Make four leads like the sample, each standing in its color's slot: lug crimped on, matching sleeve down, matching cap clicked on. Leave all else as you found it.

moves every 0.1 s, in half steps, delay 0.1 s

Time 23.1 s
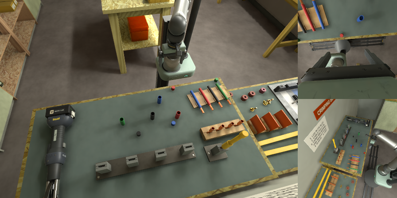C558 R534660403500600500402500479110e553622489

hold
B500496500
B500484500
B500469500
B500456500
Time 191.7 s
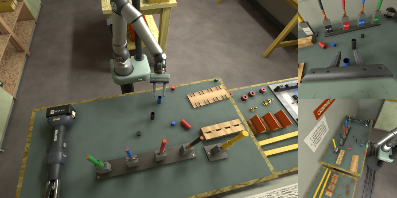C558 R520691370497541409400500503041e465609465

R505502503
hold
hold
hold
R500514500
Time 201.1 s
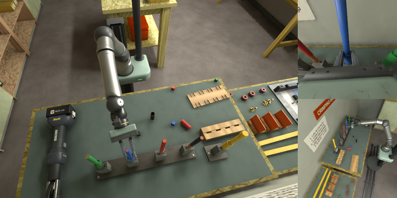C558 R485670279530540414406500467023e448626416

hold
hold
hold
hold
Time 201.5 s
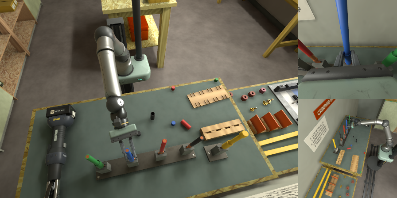C558 R485670279530540414406500467023e448626416

R502502501502500501518
hold
R500500500500500500500
hold
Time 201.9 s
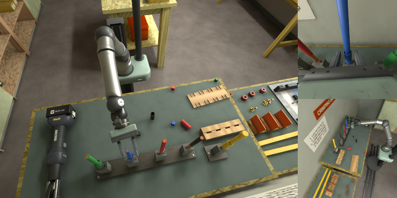C558 R485670280530541414406500467041e448626416

R496496507
R492488525
R486482543
R483478553502500501500
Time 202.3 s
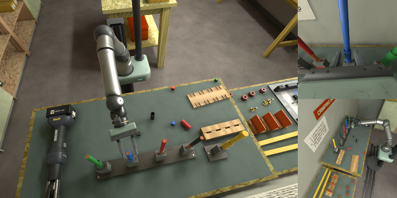C558 R484669283530541414406500467041e446623421

R490486550507498504500
R503502539516494509500
R513520526521494512500
R517528522526494515500
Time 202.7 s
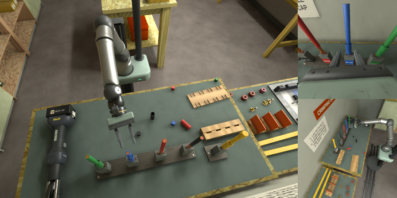C558 R483668294530551419407498464041e451619428

R516530523529492517500
R514532524529492517500
R512534523529492517500
R515534522529492517500
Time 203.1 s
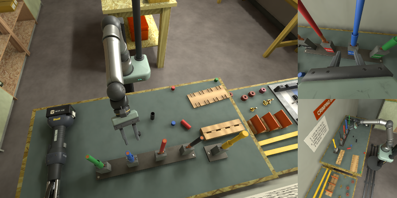C558 R486674298527569433409495458041e458620426

R515534522529492517500
R514532524528492519500
R512532523528492519500
R514532524529492517500
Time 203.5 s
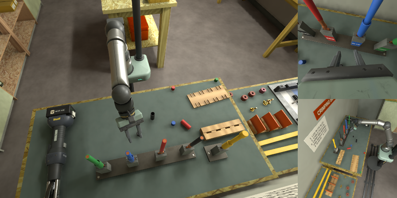C558 R489682304520585451413492451041e463624420

R512532523529492517500
R511530525529492517500
R514530524528492516500
R512528523528492516500
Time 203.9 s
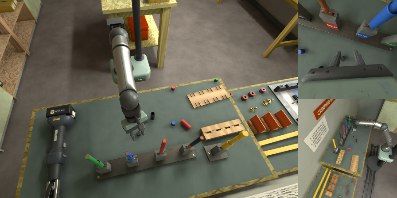C558 R492689309510596473417493444041e467630413

R508524521524492514500
R508518514517494510500
R506510510512498507500
hold
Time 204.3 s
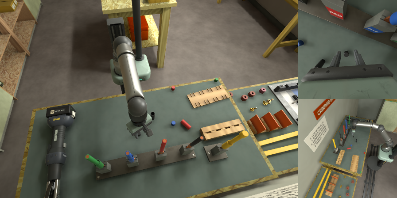C558 R494693313501599489421494439041e471635407

R500502500
hold
hold
B500502500
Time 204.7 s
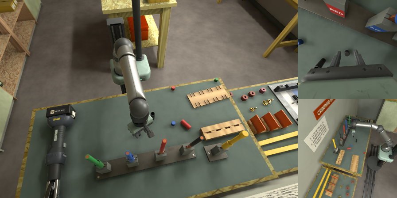C558 R494694314500600490421494439041e471636407

B500510500
B500523500
B500536500
B500546500
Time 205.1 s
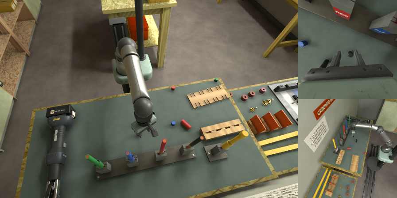C558 R505694316500600490421494439041e480636409

B500554500
B500559500
B500561500
B500559500
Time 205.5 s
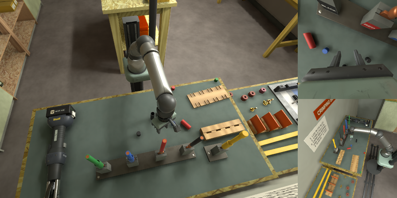C558 R528694321500600490421494439041e505636415

B500554500
B500548500
B500538500
B500527500
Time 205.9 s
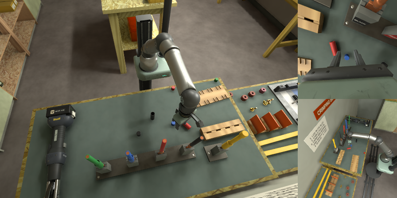C558 R551694326500599490421494439041e527636419

B500514500
hold
hold
hold
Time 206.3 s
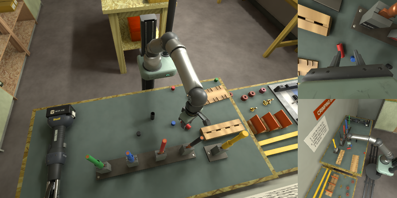C558 R552694326500600490421494439041e530636420

hold
hold
hold
R503506506505498503500
R505512512512496507500
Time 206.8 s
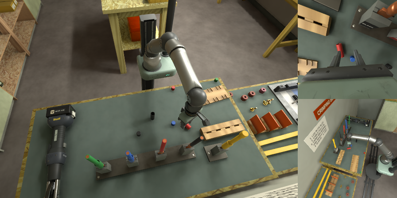C558 R553694327499600492421494439041e530636419

R510520515519494511500
R511524520524494514500
R512526523526494515500
R509522519522494513500
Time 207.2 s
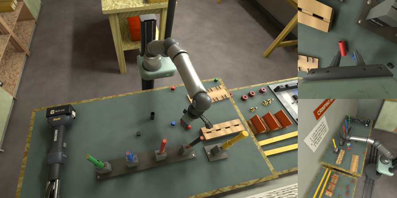C558 R555698331491599506424497435041e535645413

R508516514517494510500
R505512512512496507500
R501506505507498504500
hold
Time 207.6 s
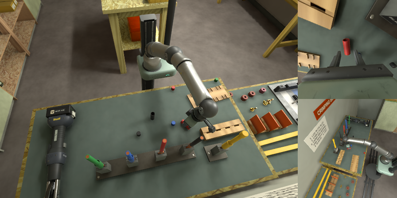C558 R556702334483597517427500432041e538651409

R500500500
hold
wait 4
R498500499
hold
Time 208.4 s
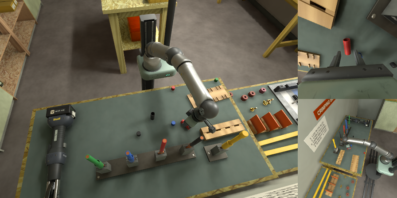C558 R556701334483597518427500432041e538651409

hold
hold
R499516502
R497530501
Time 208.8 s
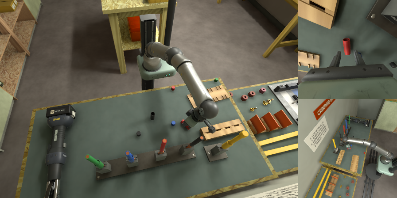C558 R556703334483597518427500432041e538651409

R498532499
R500528500500500500497
R500520500500500500496
R500512500
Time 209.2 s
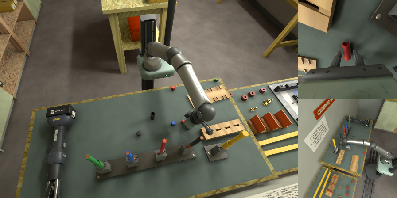C558 R556709334483597518427500432037e538651409

R500506500500500500497
hold
hold
R500500500500500500497
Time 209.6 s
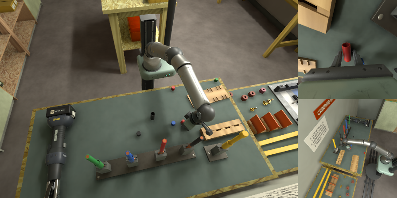C558 R556710334483597518427500432031e538651409

hold
R500500500500500500497
hold
R500500500500500500497
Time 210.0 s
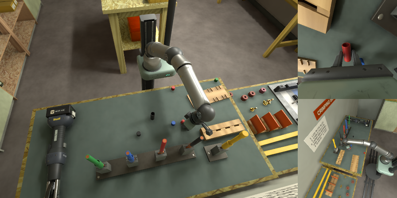C558 R556710334483597518427500432025e538651409

hold
R500500500500500500497
hold
hold
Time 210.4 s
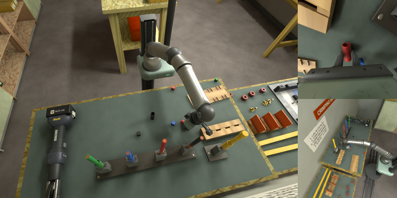C558 R556710334483597518427500432023e538651409

hold
R498476499499500497500
R496452495496500495500
R486436487485502489500
R480432479477502484500
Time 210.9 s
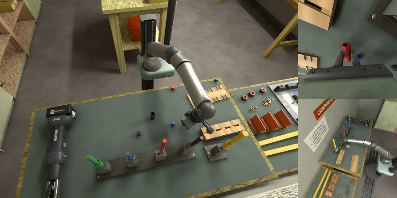C558 R554699332489599510426499433023e535647411

R474434473473502479500
R474438469473502479500
R472436465473504479500
R473434463472504477500
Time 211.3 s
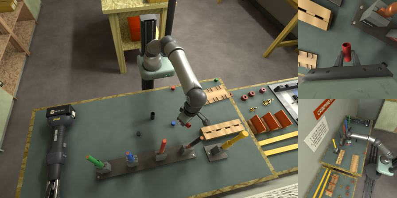C558 R549686325503600492425497434023e527637418

R474432462472502477500
R475430460471502478500
R475428460471504478500
R474428462472504477500
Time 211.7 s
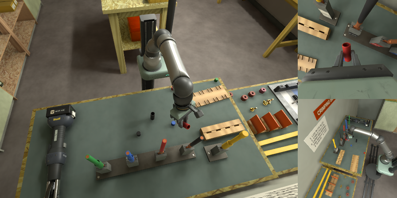C558 R542668316522592468422497437023e519631422

R476430463472502477500
R477430464473502479500
R479430465473504479500
R479430465472504477500
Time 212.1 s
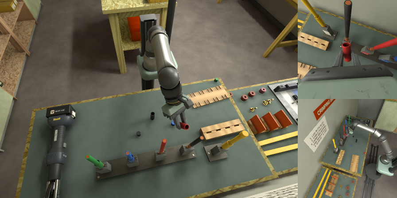C558 R537653307536578449420497440023e512629425

R479430465472502477500
R476432465471502478500
R477436464471504478500
R476436465471504478500
